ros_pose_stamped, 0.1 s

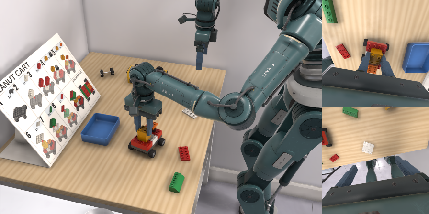R 352 14 214, 0 0 -100, 0 -100 0, 110. L 483 312 89, 0 1 -100, 97 -25 0, 30. Base. Camera 205 1168 840, 20 -78 -59, -97 -26 1
right_pose: {position: {x: 0.3516, y: 0.0139, z: 0.2141}, orientation: {x: -1.000, y: 0.000, z: -0.001, w: 0.000}}
right_gripper: {position: 0.1100}
left_pose: {position: {x: 0.4833, y: 0.3120, z: 0.0893}, orientation: {x: -0.791, y: -0.612, z: -0.002, w: 0.004}}
left_gripper: {position: 0.0304}
base: {forward: 0.0000, left: 0.0000, turn_left: 0.000}

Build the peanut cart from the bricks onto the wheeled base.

right_pose: {position: {x: 0.3524, y: 0.0142, z: 0.2141}, orientation: {x: -1.000, y: 0.000, z: -0.001, w: 0.000}}
left_pose: {position: {x: 0.4833, y: 0.3119, z: 0.0878}, orientation: {x: -0.791, y: -0.612, z: -0.002, w: 0.004}}
left_gripper: {position: 0.0186}
base: {forward: 0.0000, left: 0.0001, turn_left: 0.000}
